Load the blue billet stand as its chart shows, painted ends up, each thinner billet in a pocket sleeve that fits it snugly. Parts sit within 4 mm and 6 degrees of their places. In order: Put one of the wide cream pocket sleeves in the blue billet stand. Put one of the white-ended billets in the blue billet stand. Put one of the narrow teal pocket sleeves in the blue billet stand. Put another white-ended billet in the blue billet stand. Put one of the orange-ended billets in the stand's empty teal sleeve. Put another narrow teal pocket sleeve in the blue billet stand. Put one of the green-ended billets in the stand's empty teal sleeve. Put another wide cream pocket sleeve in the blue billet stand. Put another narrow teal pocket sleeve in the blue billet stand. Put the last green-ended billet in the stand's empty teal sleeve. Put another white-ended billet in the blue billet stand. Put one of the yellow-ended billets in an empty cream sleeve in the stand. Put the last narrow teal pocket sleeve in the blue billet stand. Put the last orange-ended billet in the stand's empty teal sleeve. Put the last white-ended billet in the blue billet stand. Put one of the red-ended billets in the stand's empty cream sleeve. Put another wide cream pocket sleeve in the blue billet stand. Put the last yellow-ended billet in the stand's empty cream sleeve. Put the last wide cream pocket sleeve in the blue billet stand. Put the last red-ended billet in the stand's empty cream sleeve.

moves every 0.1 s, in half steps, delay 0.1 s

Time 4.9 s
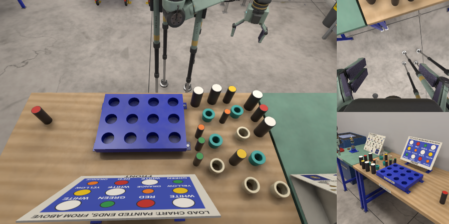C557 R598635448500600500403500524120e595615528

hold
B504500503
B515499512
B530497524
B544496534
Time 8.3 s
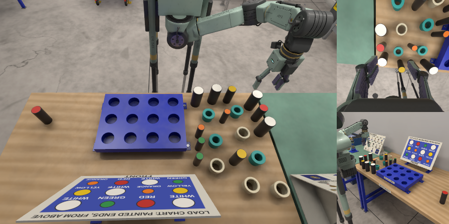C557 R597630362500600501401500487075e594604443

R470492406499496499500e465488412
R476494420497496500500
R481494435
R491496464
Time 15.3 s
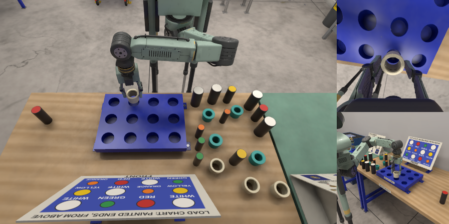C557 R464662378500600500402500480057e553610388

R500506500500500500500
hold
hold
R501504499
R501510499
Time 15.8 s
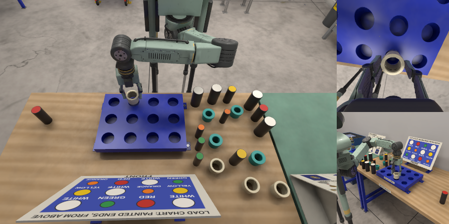C557 R463663378500600500402500480057e553610388

R501516499
R500518500
R500518500
R500518500
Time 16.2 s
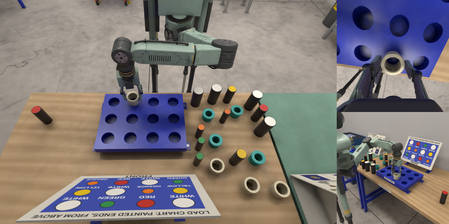C557 R464666378500600500402500480057e553612387

R500528500
R500536500
R500530500e501506499
R500518500
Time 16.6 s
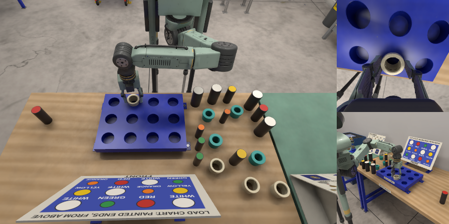C557 R464672378500600500402500480057e554615386

hold
hold
R500502500500500500515
R500502500500500500514
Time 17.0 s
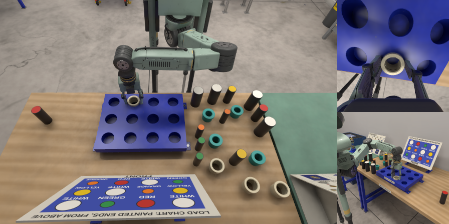C557 R464673378500600500402500480057e554614387

R500500500
R501494499
R503476500
R510460502
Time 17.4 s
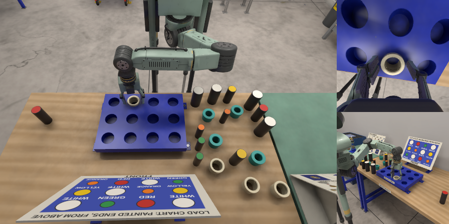C557 R464672378500600500402500480071e554614387

R530454505
R552456508
R576462510500498500500
R592472511500496500500e578500555
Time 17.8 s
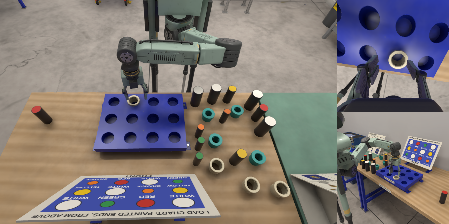C557 R471663379500600500402500480071e563612393

R599482513e584506564
R603488514501496499500
R603492514501496499500
R602494513501496499500
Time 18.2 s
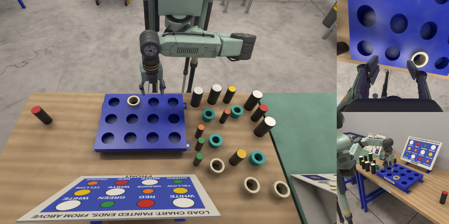C557 R492659381499600499403499477071e580615406

R602494513501496499500e568520582
R602494513501496499500e561494600
R603494514501496499500e555496603
R603494514500496497500e548494607
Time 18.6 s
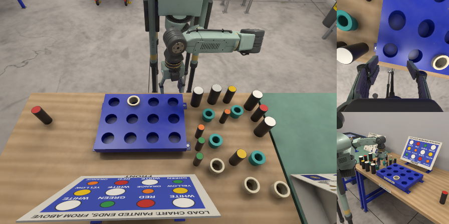C557 R513658384499600500403499474071e594617426

R600494514501496499500e538494605
R596494513e530500597
R585494513501498499500e518490588
R568496510e510488571
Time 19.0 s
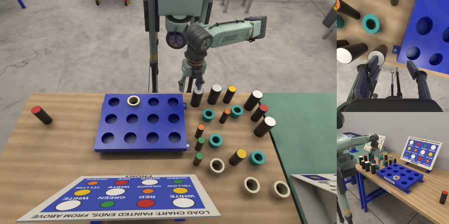C557 R533657387499600500404499472071e600617446

R538498505e504490538
hold
hold
hold
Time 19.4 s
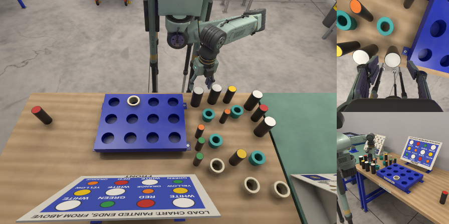C557 R540656387500600500404500472071e601616451

R500516500500500500495
R501534499
R500548500
R500552500
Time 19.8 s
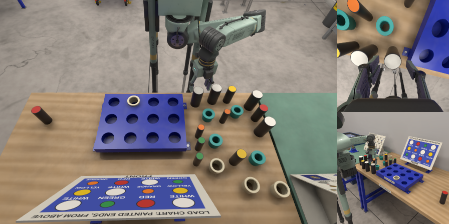C557 R540661387500600500404500472066e602619451

R500544500
R501532501
R500516500
hold
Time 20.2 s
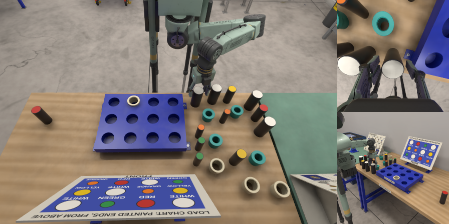C557 R540669388500600500404500472066e603623451

hold
hold
R500500500499500499473
hold
hold
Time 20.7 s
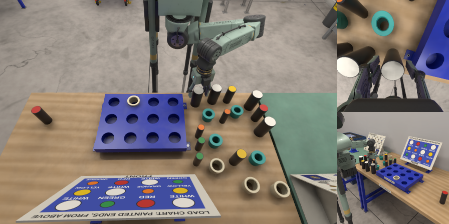C557 R540669387500600500404500472062e603622451

hold
hold
hold
hold
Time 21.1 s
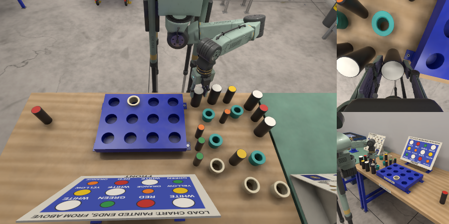C557 R540669387500600500404500472049e603622451

hold
hold
hold
R500484500e497486503
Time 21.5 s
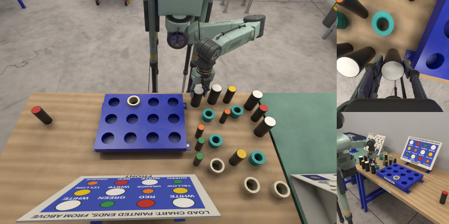C557 R540669387500600500404500472049e603622451

R499456499e493472501
R489424494e486458488
R472406485e478446469
R450404471e468440442
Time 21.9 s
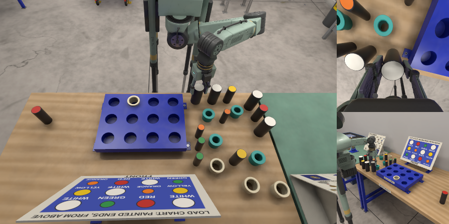C557 R538659386500600500404500472049e601616449

R426416455e459436423
R410442448e449442410
R405464445
R403476443e447488393
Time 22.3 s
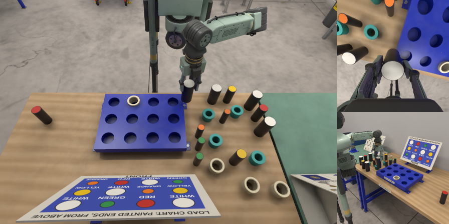C557 R521647376501600500404501472049e590604431

R402482442
R399486442
R401488440e428508400
R399488442
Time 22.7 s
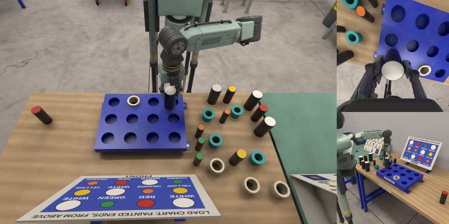C557 R501646364501600500404501472049e576604409

R399490442
R403488443
R402486445
R402488442e405494448
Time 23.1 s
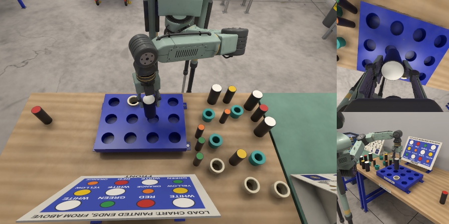C557 R480646352501600501404501472049e558604393

R401488440e400498452
R402488442e397502457
R402490445499500501500e393504464
R405496445e393506473
